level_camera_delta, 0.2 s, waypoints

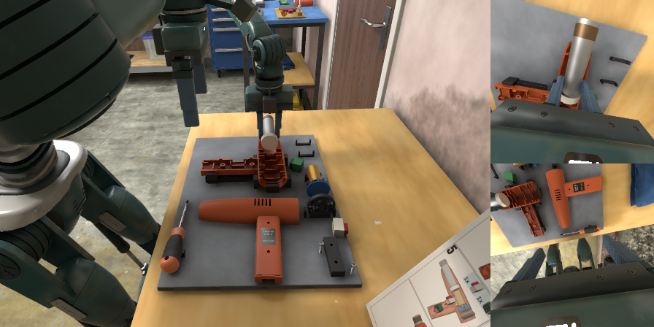R -85 208 476, 0 100 0, 1 0 -100, 110. L 45 414 728, 0 100 0, 100 0 -2, 31. Base. Camera 497, -2 57 82, 100 4 0

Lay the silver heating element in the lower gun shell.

R500501500 L500504500500500500494 B500500500
